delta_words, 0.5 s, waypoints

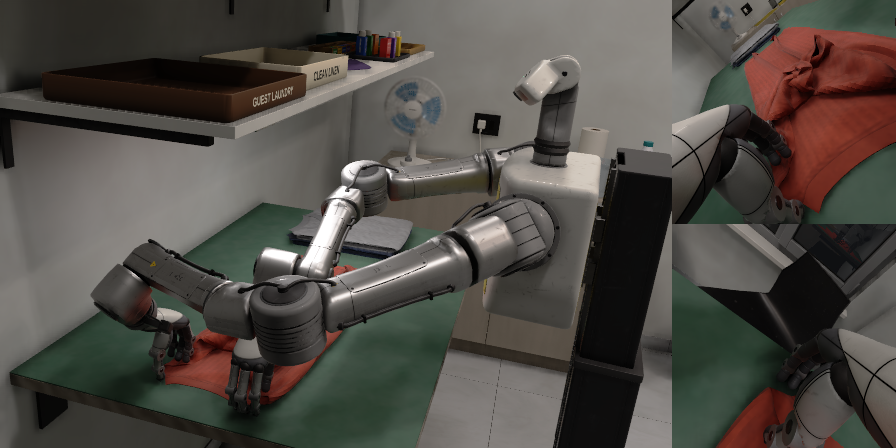R -95 703 1027, 1 100 4, -31 5 -95, 52, tips 13 17 134, 25 84 135, 6 85 135, -11 86 132. L -274 702 1116, 2 100 6, -37 6 -93, 50, tips 13 -18 134, 25 -84 135, 6 -84 135, -11 -84 131. Base. Camera 720, 2 33 94, 100 -6 0

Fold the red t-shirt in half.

R right 2 down 3 away 4 tipaway 1 tipright 1 close 26t501521497i499489499m500494499r500492500 L right 1 down 3 away 3 tipaway 1 tipright 1 close 25t502479496i499511499m500507499r500506500 B500500500
